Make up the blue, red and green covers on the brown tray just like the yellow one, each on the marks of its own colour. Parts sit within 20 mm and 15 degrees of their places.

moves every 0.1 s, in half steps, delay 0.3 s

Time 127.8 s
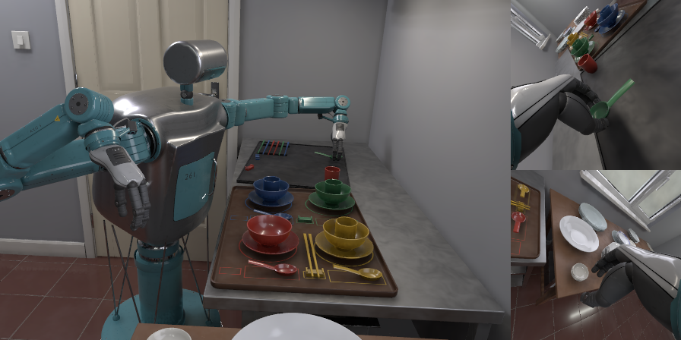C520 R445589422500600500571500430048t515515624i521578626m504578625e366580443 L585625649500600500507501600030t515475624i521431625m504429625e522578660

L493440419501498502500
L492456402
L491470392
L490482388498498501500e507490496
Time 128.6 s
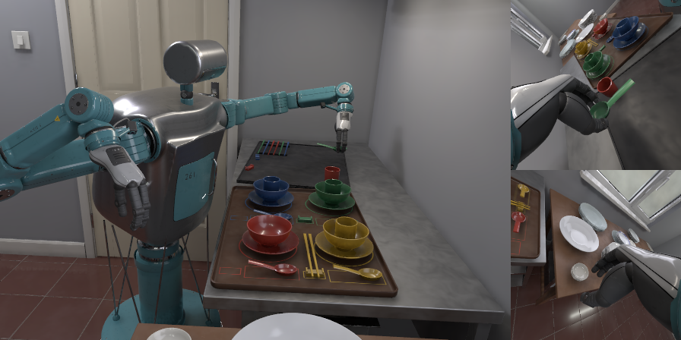C520 R445589422500600500571500430048t515515624i521578626m504578625e366581443 L583609620499600500505500600030t515475624i521431625m504429625e522574661

L490500388500498500500
L490500388
L490500390498498501500
L490500390e537492447
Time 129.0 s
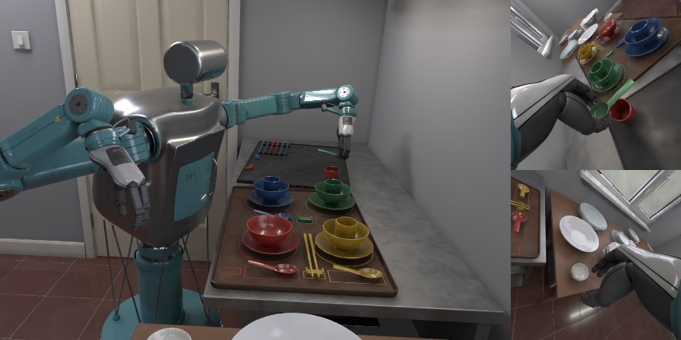C520 R445589422500600500571500430048t515515624i521578626m504578625e366581443 L581608597498600501504499600030t515475624i521431625m504429625e527574656

L490500388e537490441
L490500388500498500500e537490435
L490502388501498502500e535494429
L490500388e532492424
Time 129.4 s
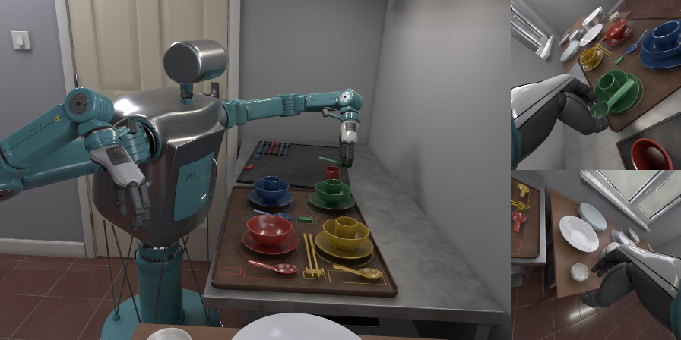C520 R445589422500600500571500430048t515515624i521578626m504578625e366580443 L578608573497600500503500600030t515475624i521431625m504429625e534573646

L490500390498498501500
L491512392
L490530397500498500500
L493556412500498500500
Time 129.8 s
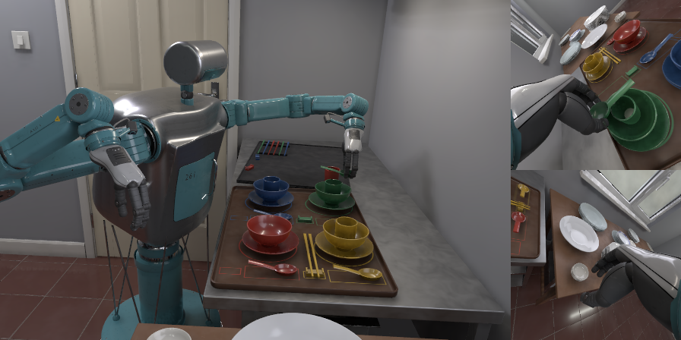C520 R445589422500600500571500430048t515515624i521578626m504578625e366581442 L576608549496600501502499600030t515475624i521431625m504429625e542571630

L493578433e507528448
L496588459498498501500e504534470
L498584480e500536485
L500568494
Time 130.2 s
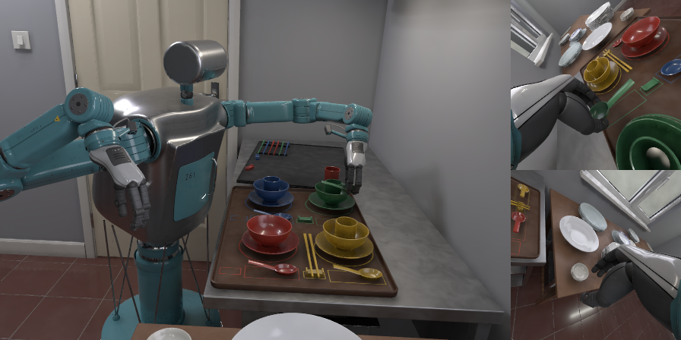C520 R445589422500600500571500430048t515515624i521578626m504578625e366581443 L574614527496600501500499600030t515475624i521431625m504429625e546573614

L500546500
L500526500
hold
L500500500
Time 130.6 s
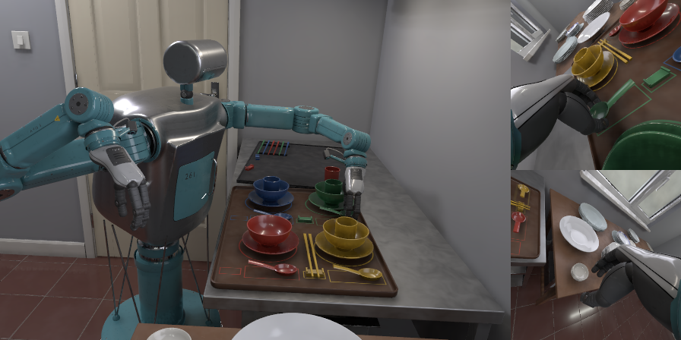C520 R445589422500600500571500430048t515515624i521578626m504578625e366580443 L574631521495600500500500600030t515475624i521431625m504429625e546580609

hold
hold
Lt500496499i500503499m500502499
Lt501500500i500501500m500501500
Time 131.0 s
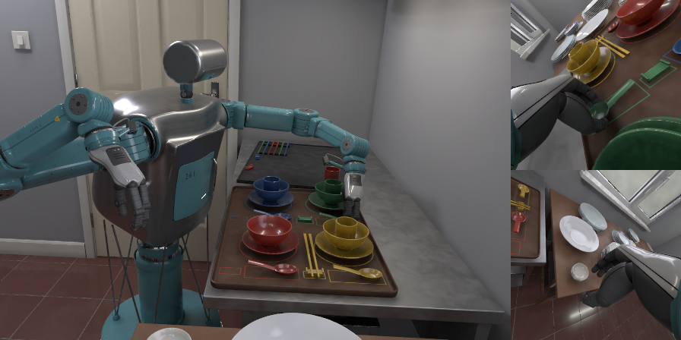C520 R445589422500600500571500430048t515515624i521578626m504578625e366580443 L574635521496600500500500600030t515475624i521431625m504429625e546582609

Lt500501500i500499500m500499500
Lt500501500i500498500m500498500
Lt500502500i500497500m500497500
Lt500503500i500497500m500496500
Lt500506500i500493500m500494500
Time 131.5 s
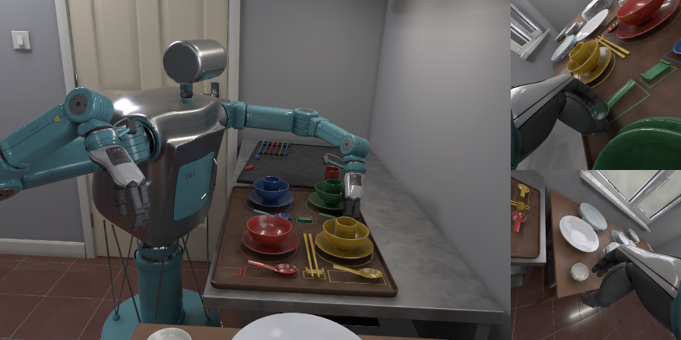C520 R445589422500600500571500430048t515515624i521578626m504578625e366580443 L574635521496600500500500600033t515477624i521430626m504429625e546582609

hold
Lt500504500i500496500
hold
L500484500500498500500
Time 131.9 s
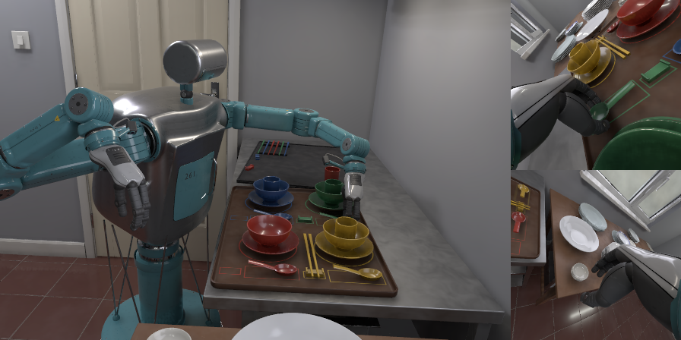C520 R445589422500600500571500430048t515515624i521578626m504578625e366580443 L574635521496600500500500600040t515480624i521426626m504425625e546582609

L500456500500496500500t500501500
L500426506500488500500t500494500i500505500m500505500
L501406518502476499500t500495500
L501406537502470499500i500505500m500505500e492440550
